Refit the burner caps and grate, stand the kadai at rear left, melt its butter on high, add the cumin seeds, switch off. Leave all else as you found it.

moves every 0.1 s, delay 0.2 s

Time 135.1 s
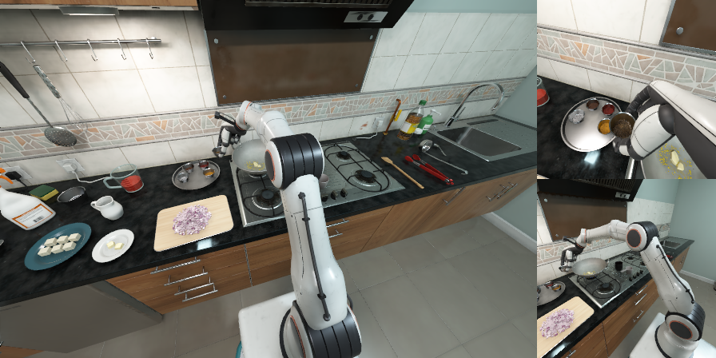C542 R441622444455588487473500596036t522527676i522604678m509564589r486561580l469560572e511553324 E484542

hold
hold
hold
hold
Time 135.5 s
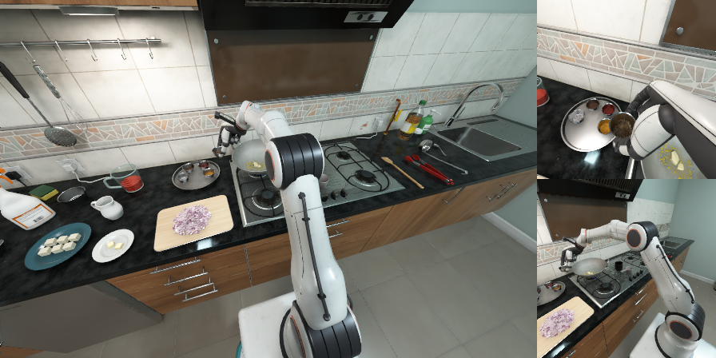C542 R441622444455588487473500596036t522527676i522604678m509564589r486561580l469560572e511553324 E484542

hold
hold
hold
hold
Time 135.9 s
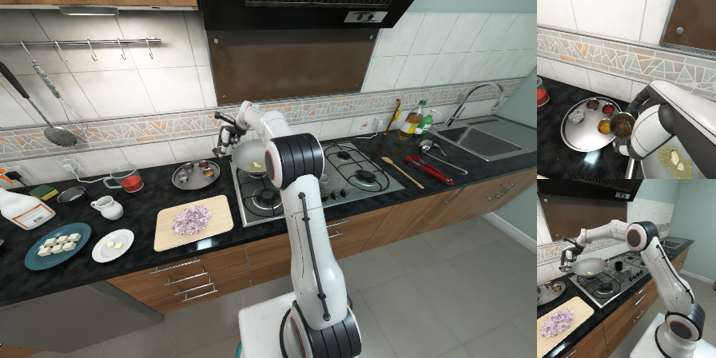C542 R441622444455588487473500596036t522527676i522604678m509564589r486561580l469560572e511553324 E484542

hold
hold
hold
hold
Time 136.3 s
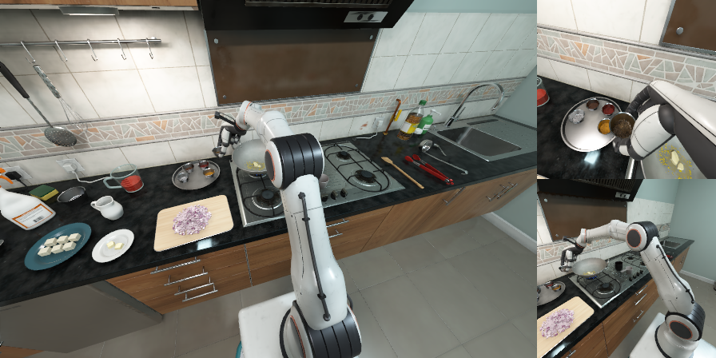C542 R441622444455588487473500596036t522527676i522604678m509564589r486561580l469560572e511553324 E484542

hold
hold
hold
hold
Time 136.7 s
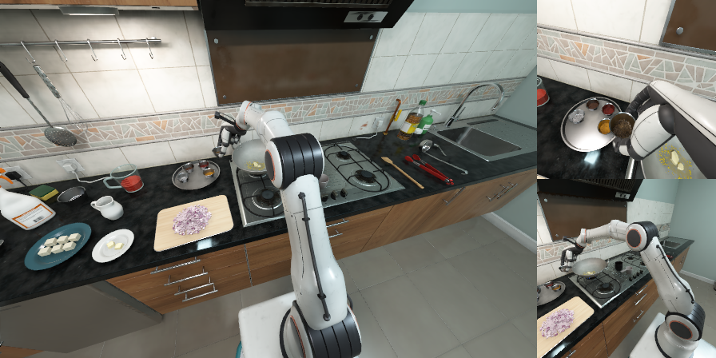C542 R441622444455588487473500596036t522527676i522604678m509564589r486561580l469560572e511553324 E484542

hold
hold
Rt499512499
hold
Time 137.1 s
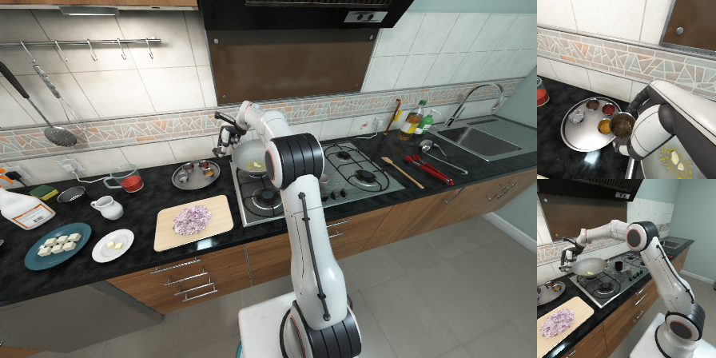C542 R441622444455588487473500596036t522527676i522604678m509564589r486561580l469560572e511553324 E484542

hold
hold
hold
hold
